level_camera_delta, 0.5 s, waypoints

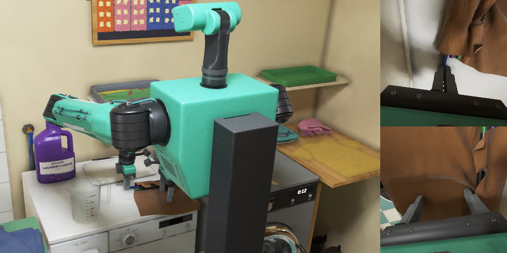R -55 977 1647, -8 100 -4, -38 0 92, 82. L -222 974 1689, -2 100 5, 37 6 -93, 3. Base. Camera 991, 2 38 93, 100 -5 0

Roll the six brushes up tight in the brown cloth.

R501499499499500500503 L497499499500500500505
